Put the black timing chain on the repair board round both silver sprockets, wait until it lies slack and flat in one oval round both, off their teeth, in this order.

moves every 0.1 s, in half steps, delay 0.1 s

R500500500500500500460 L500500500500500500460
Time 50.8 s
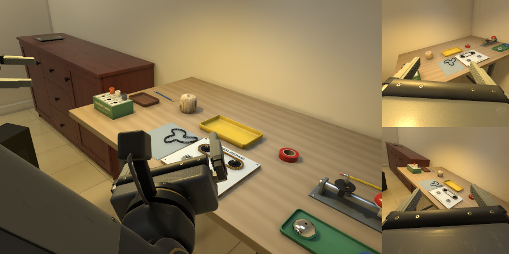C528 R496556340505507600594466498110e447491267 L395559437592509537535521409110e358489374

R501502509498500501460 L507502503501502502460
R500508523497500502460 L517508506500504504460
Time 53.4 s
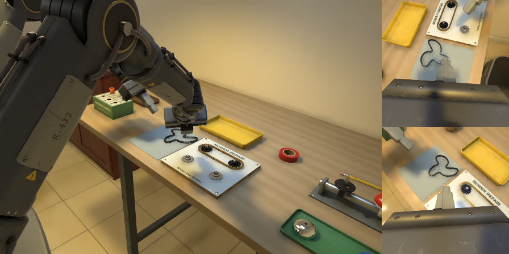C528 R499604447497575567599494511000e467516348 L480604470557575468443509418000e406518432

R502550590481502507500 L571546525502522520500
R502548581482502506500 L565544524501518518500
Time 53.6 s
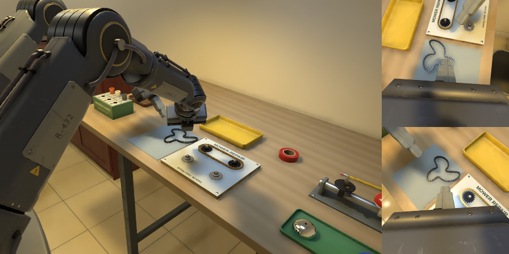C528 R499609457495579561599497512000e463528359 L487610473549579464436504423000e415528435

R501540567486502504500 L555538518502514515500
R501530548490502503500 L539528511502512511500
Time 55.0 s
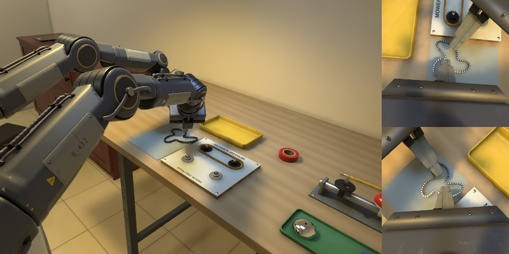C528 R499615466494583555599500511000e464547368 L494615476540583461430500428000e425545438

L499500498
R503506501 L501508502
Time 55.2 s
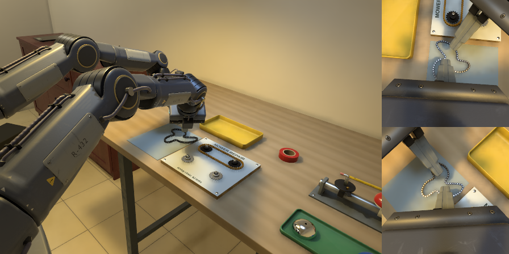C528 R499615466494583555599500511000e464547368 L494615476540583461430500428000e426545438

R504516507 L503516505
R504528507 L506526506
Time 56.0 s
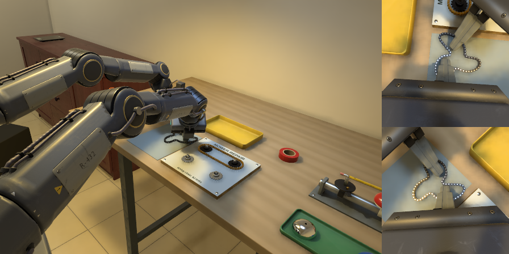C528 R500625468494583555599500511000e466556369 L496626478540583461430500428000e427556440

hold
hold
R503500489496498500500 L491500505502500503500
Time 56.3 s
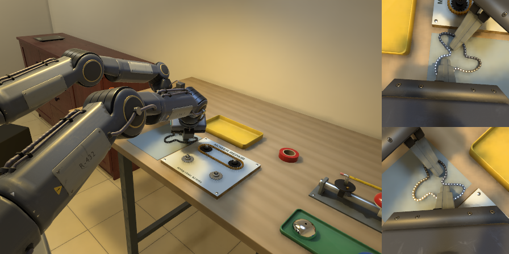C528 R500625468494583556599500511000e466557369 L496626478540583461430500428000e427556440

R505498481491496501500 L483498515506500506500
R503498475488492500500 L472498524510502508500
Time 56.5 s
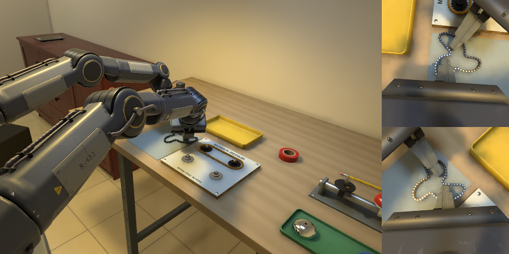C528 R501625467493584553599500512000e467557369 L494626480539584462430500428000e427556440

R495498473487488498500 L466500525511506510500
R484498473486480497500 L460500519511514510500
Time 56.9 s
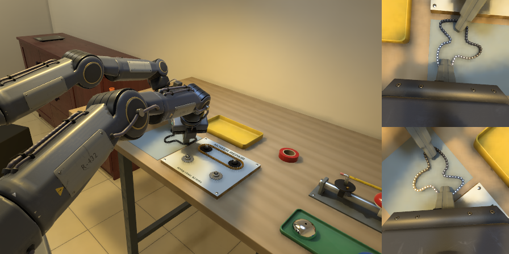C528 R499625462490589545597500523000e467557369 L488626484531588465425500434000e426557441

R462498467485472495500 L449500496513534511500
R464500468486474497500 L453500495512530509500
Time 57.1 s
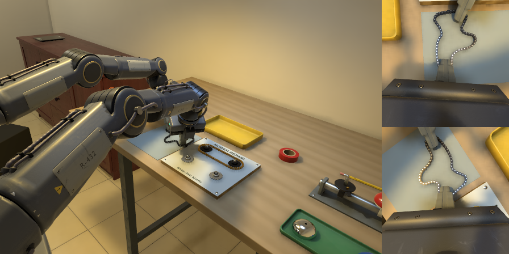C528 R496625459487591539595500532000e465555369 L483626484524591466418500443000e426553440

R470498474488480496526 L465500495511526507526
R483498482492488498500 L481498495508516505500
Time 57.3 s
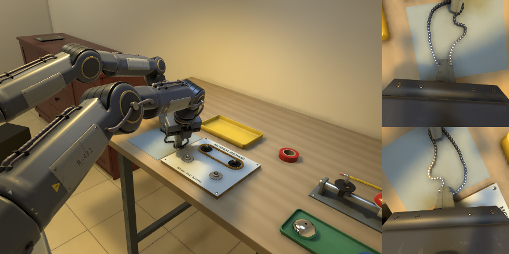C528 R492626457485593533591500541000e464553369 L479626484518593468412500452000e426550439

hold
L499498498
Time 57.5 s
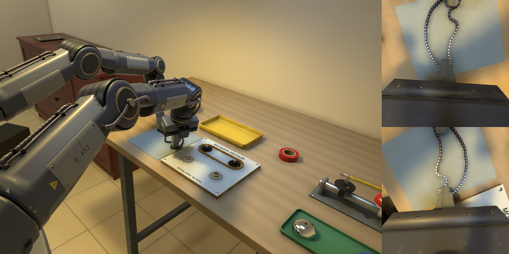C528 R491625455485594530590500544000e464554370 L477626484515594469410500456001e426549439

hold
hold
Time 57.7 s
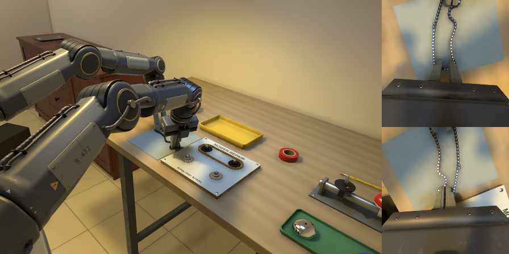C528 R490625456485594530590500544021e464554370 L477626484515594469410500456024e426550439

hold
L499498498
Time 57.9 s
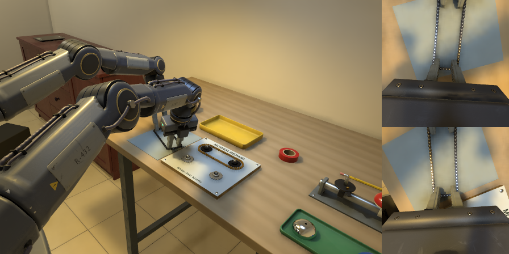C528 R490625456484594530590501544022e464554370 L477626484515594469410500456024e426550439

hold
hold
R503488493 L501486497
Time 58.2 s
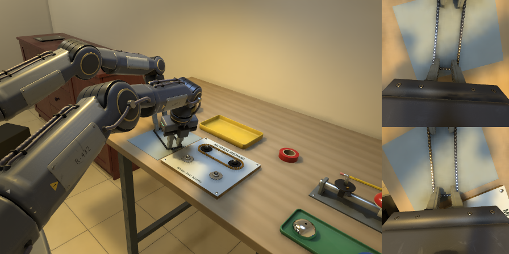C528 R490625456484594530590501544022e464554370 L477626484515594469410500456024e426550439

R507472489 L504470491
R519452470502496499500 L511450472502496499500
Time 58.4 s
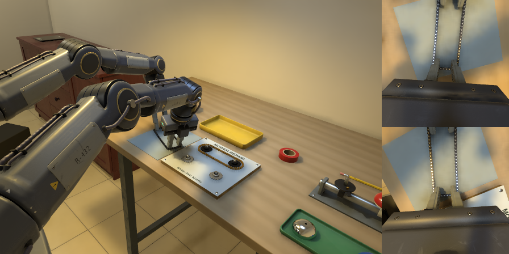C528 R491623455484594531590501544023e464552369 L477624483515594469410500456024e426548438

R533444450500490500500 L521442450500490500500
R550448428499484498500 L532446425501484502500
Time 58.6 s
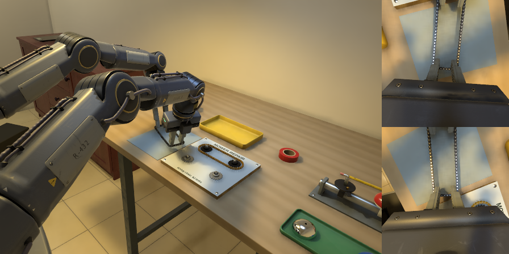C528 R495616449483594530588500548023e465545367 L481617476517594469412500452024e426540435

R562466416499480498500e528450469 L539464409501480502500e514422438
R570478407500476500500e536460467 L543476397502476499500e515426431
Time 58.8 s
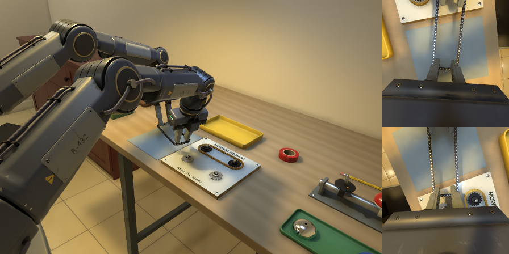C528 R502613441481594529583500555024e467539363 L485614466519594471416500446024e428532428

R572488406500476500500 L545484396502474499500
R570496407499476498500 L545492396501474502500
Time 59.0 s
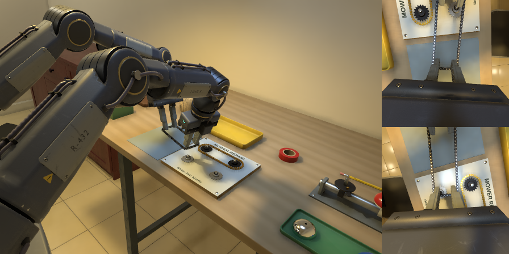C528 R509612432478594528578500562023e471535359 L490613456521594473421500438024e429525421

R568500408497476499500 L547498395501476502500
R564506413497482499500 L545504401500480500500
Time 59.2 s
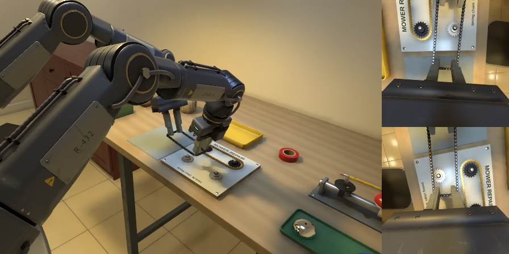C528 R516613422476594525573500569024e476533356 L495613445523594475427500432024e431520415

R553510424500488500500 L539508416500486500500
R538512442 L527512440500492500500
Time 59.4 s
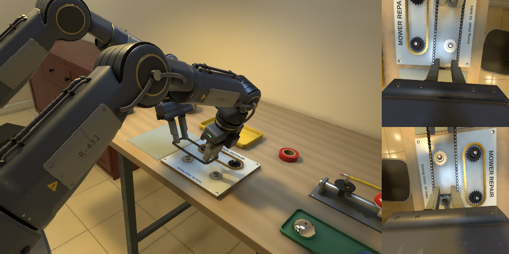C528 R520614417475594524571500571024e480532352 L498614439524594475429500429024e432518410

R524514462499496498500 L517512462
R510508482 L507508484
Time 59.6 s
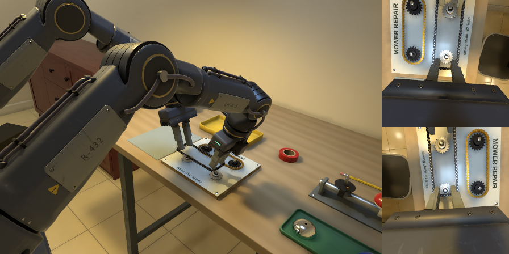C528 R523616413475594524569500572024e482532351 L501616434524594476430500429024e434518408

hold
hold
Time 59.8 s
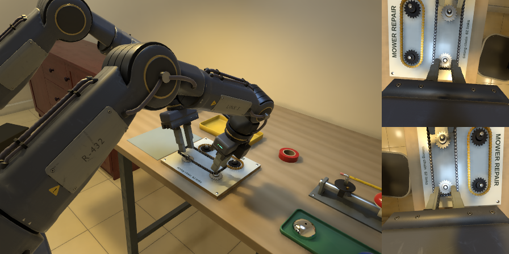C528 R523616412475594524569500572024e482532351 L501616434525594476430500429024e434519408

hold
L497498499
R501500497
hold
R500502496500502500500 L497500499
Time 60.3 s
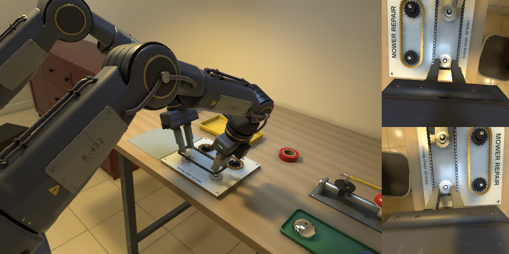C528 R524616412475594524569500572024e482532351 L501616434525594476430500429024e434519408

R501508495 L500508500
R501516495499504498500 L500516500500502500500
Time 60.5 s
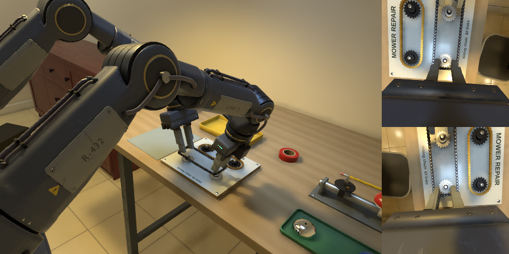C528 R524617412475594524570500572024e483532351 L501617434525594476430500429024e434519408

R501520497 L498520501
R499518498 L497518502
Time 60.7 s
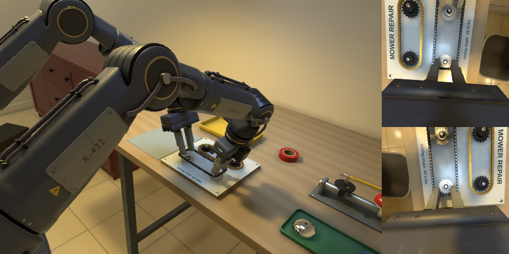C528 R524619412475594524570500571024e483533351 L502620434524594475429500429024e435520409

R499516498 L497516499
R499512498 L499510498
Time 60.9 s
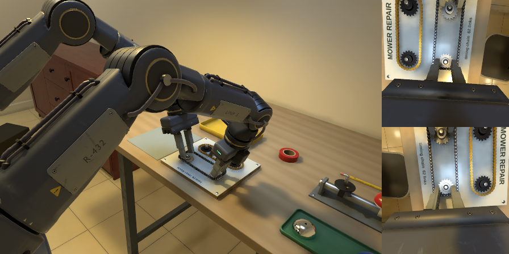C528 R523621412475594524570500571024e483533351 L502621434524594475429500429024e435521409

R500506500 L499506498
R500502500505500504497 L499502498497500495497
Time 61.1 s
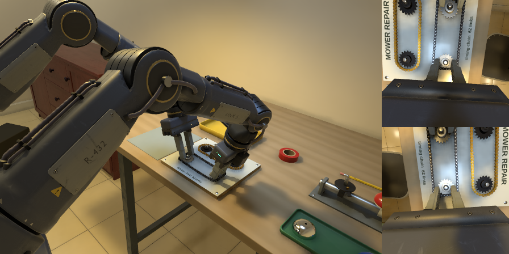C528 R523622412475594524570500571025e483534352 L502622434525594475429500429025e436522409

R499498498515500514500 L499498498487500487500
R501496497522500522500 L497494499478500478500
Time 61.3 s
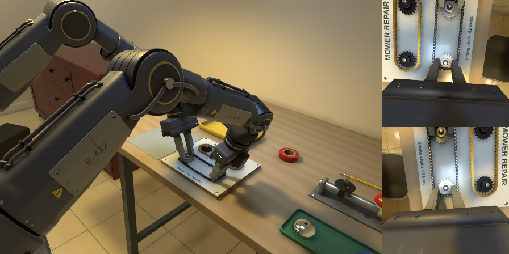C528 R524622412469590530570500571021e486534350 L502622434530591470429500429021e434522412

R502494496524500525500 L496494500473500474500
R504494495526500524493 L493494504473500474492
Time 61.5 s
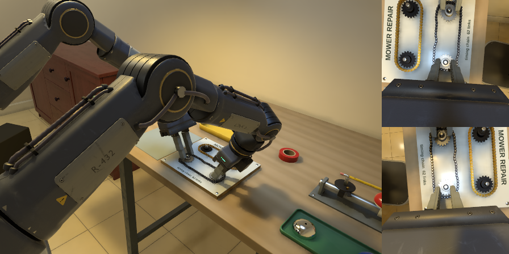C528 R524621411461584538570500571015e491536346 L501622434538584461429500429016e430523418

R506494494525500522500 L493494504477500477500
R505494492517500518500 L493494504483500482500
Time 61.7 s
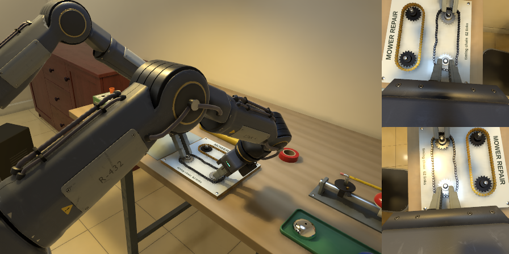C528 R525621411456579543570500571014e495538343 L501621435543579456429500429013e427525424

R501496495508500509500
hold
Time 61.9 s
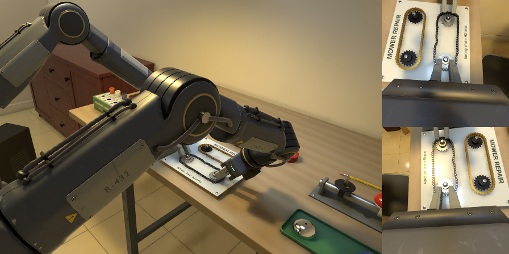C528 R525621411453576546570500571014e497539341 L500621435546575453429500429013e425526426

R499498498 L499498498
R499498498500500500486 L497498499500498500486
hold
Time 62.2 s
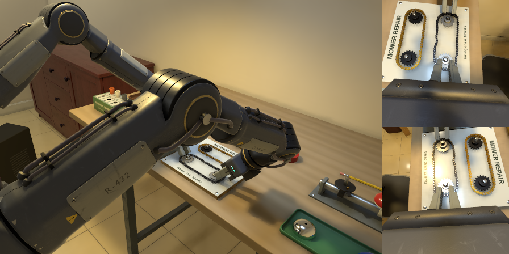C528 R525621411453576546570500571014e497539341 L500621435546575453429500429013e425526426

L499498498
hold
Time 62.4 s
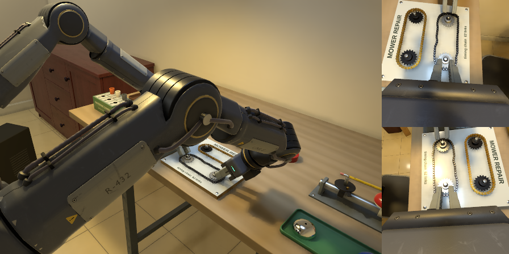C528 R525621411453576546570500571000e497539341 L500621435547575454430500429000e425525426

L499500498
hold
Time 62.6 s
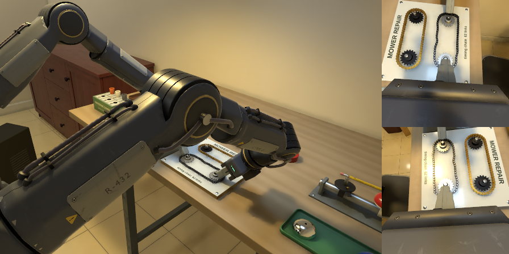C528 R525621411453576546570500571000e497539341 L500621435547575454430500429000e425526426

R499500498
L499500498
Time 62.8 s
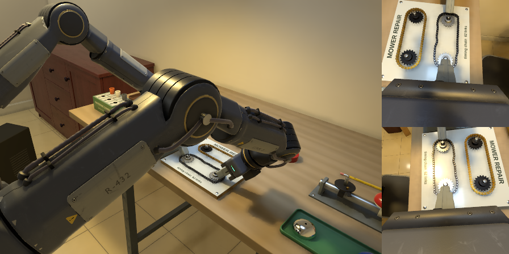C528 R525621411453576546570500571000e497539341 L500621435547575454430500429000e425526426

R501502497 L497502499
R501502495 L497502502
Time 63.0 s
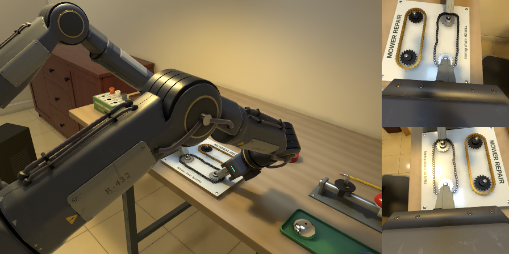C528 R525621411453576546570500571000e497540341 L500621435547575454430500429000e425526426

R503502493 L495502503
hold
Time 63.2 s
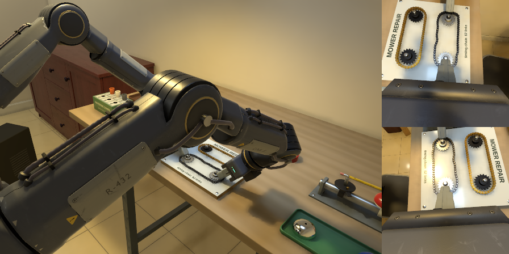C528 R526621410453576546570500571000e498540341 L500622436547575454430500429000e425526426

R501500497
L497498499
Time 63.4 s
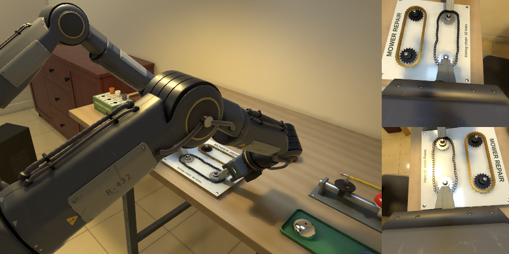C528 R526621410453576546570500571000e498540341 L500622436547575454430500429000e425526427

hold
hold
hold
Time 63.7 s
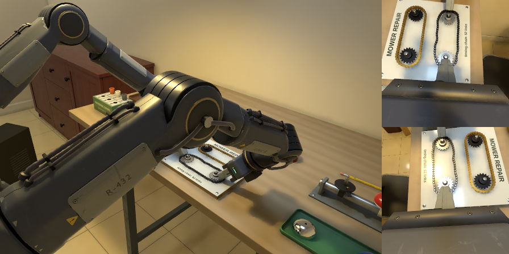C528 R526621410453576546570500571000e498540341 L499622436547575454430500429000e425526427

hold
L500500500
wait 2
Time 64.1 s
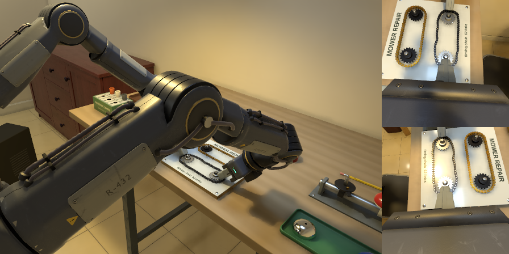C528 R526621410453576546570500571000e498540341 L499622436547575453430500429000e425526427

hold
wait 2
R499490498498500497500 L499490498504500502500
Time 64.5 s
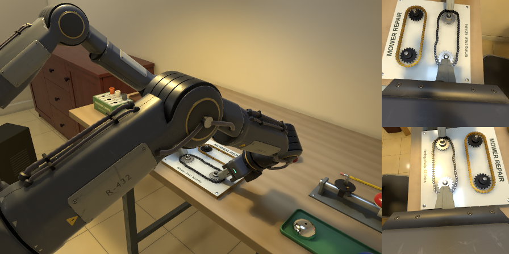C528 R526621410453576546570500571000e498540341 L499622436547575454430500429000e425526427

R499478498494500494540 L499478498509500507540
R500460496488500488540 L497458499512502512540
